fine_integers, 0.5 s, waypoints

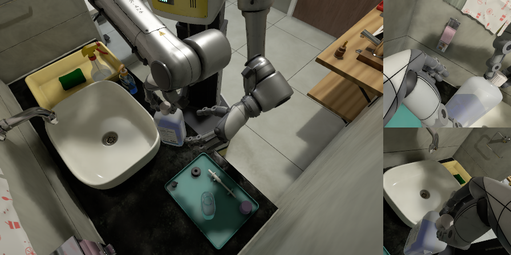R 537 133 368, 0 0 -100, -12 -99 0, 20, tips 15 31 134, 26 68 135, 6 68 135, -11 47 60. L 528 214 302, 8 -88 -46, -100 -9 0, 89, tips 10 2 134, 25 -103 135, 6 -103 135, -11 -105 131. Base. Camera 844 350 856, -47 -22 -85, -36 93 -4
53694,13343,36756,31338,-1937,-46,2047,1542,3126,13373,2578,6756,13519,639,6830,13523,-1069,4709,6014,52846,21361,30230,16353,-14959,9907,8882,1007,167,13359,2467,-10331,13536,643,-10338,13527,-1127,-10457,13128,0,0,0

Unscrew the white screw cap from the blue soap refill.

53633,13328,36879,31357,-1846,-43,587,1642,5829,12374,2330,5349,13003,598,5443,12926,-1068,4716,6016,52755,21128,30021,16352,-14960,9910,8823,999,121,13347,2472,-10335,13534,646,-10323,13527,-1130,-10441,13129,-9,-2,2
